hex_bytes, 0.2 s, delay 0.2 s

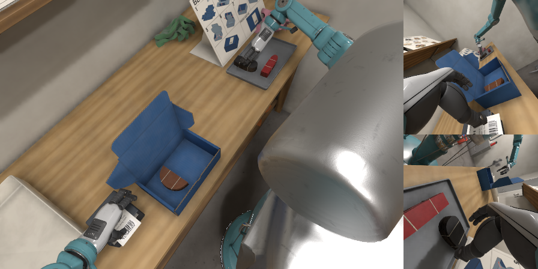R 144 711 783, -40 88 26, -54 0 -84, 72, tips 15 3 125, 21 90 126, 4 90 126. L -246 621 122, 9 94 34, -26 35 -90, 73, tips 15 -3 124, 21 -91 125, 4 -91 125. Base. Camera 1628, -7 87 49, 100 8 0

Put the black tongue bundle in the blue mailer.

8688038C78008008003F88008008008008008008008008008008008008008008003E3800800800800800800800800800800800800
